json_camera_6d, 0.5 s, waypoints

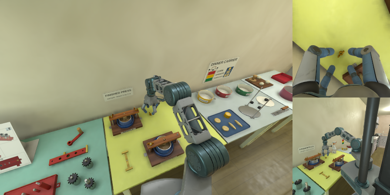R 35 98 964, 0 74 67, -89 30 -33, 64, tips 0 -41 158, 41 0 158, 0 41 158, -41 0 158. Base. Camera 1521, 0 -74 -68
{"arm": {"position": [0.035, 0.098, 0.964], "rotation": [0.447, 0.597, -0.666, -0.894, 0.300, -0.332], "gripper": 0.064, "thumb": [0.000, -0.041, 0.158], "index": [0.041, 0.000, 0.158], "middle": [0.000, 0.041, 0.158], "ring": [-0.041, 0.000, 0.158]}, "base": [0.000, 0.000, 0.000]}

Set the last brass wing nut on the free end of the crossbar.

{"arm": {"position": [0.034, 0.101, 0.967], "rotation": [0.448, 0.605, -0.659, -0.894, 0.303, -0.329], "gripper": 0.064, "thumb": [0.000, -0.042, 0.157], "index": [0.041, 0.000, 0.158], "middle": [0.000, 0.041, 0.157], "ring": [-0.042, 0.000, 0.158]}, "base": [0.000, 0.000, 0.000]}
